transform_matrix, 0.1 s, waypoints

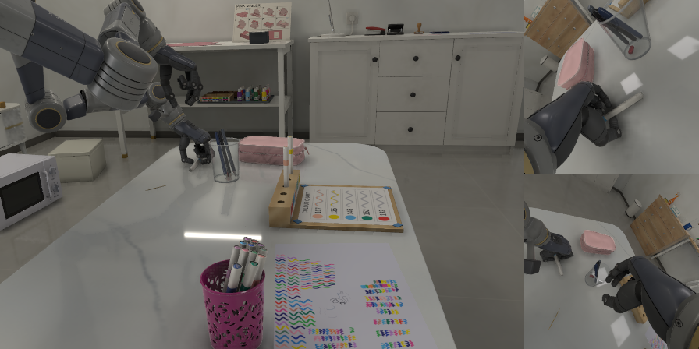R 442 177 224, 2 -2 -100, 94 34 1, 23, tips 15 28 124, 24 66 125, 6 66 125, -10 40 66, -21 39 59. L 480 360 -2, -1 0 -100, -94 35 1, 11, tips 18 -29 107, 18 -65 108, 6 -43 74, -10 -40 66, -22 -39 60. Base. Camera 397 -939 404, 20 92 -33, 97 -22 -3
right matrix: -0.338 0.941 0.020 0.442 0.941 0.339 -0.016 0.177 -0.022 0.013 -1.000 0.224; gripper: 0.023; thumb: 0.015 0.028 0.124; index: 0.024 0.066 0.125; middle: 0.006 0.066 0.125; ring: -0.010 0.040 0.066; little: -0.021 0.039 0.059
left matrix: -0.350 -0.937 -0.006 0.480 -0.937 0.350 0.001 0.360 0.001 0.006 -1.000 -0.002; gripper: 0.011; thumb: 0.018 -0.029 0.107; index: 0.018 -0.065 0.108; middle: 0.006 -0.043 0.074; ring: -0.010 -0.040 0.066; little: -0.022 -0.039 0.060
base: 0.000 0.000 0.000

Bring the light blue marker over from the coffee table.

right matrix: -0.339 0.941 0.025 0.442 0.941 0.339 -0.003 0.177 -0.011 0.022 -1.000 0.224; middle: 0.006 0.065 0.125; ring: -0.010 0.041 0.065; little: -0.021 0.040 0.059
left matrix: -0.349 -0.937 -0.006 0.479 -0.937 0.349 0.001 0.360 0.001 0.006 -1.000 -0.005; thumb: 0.018 -0.028 0.107; little: -0.021 -0.039 0.060
